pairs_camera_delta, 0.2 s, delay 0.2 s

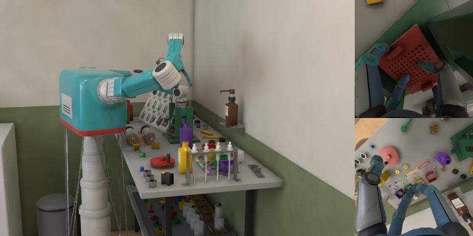R -8 -152 2169, 0 98 20, 91 -8 41, 126, tips 0 -75 122, 4 0 122, 0 78 120, -5 0 123. L 18 64 2581, 0 98 20, 36 18 -91, 28, tips 0 20 123, 63 0 123, 0 -22 123, -65 0 123. Base. Camera 646, 0 -98 -21

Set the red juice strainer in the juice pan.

R: position x=+0 y=+0 z=+0 index index_x=-13 index_y=+0 index_z=-8 middle middle_x=+0 middle_y=-1 middle_z=+0 ring ring_x=+15 ring_y=+0 ring_z=-9 | L: position x=+0 y=-16 z=-3 rotation rx=+0.1 ry=-0.1 rz=+0.0 grip=-2 thumb thumb_x=+0 thumb_y=+1 thumb_z=+0 index index_x=+0 index_y=+0 index_z=+0 middle middle_x=+0 middle_y=+3 middle_z=+2 ring ring_x=+0 ring_y=+0 ring_z=+0 | base forward=+0 left=+0 turn_left=+0.0
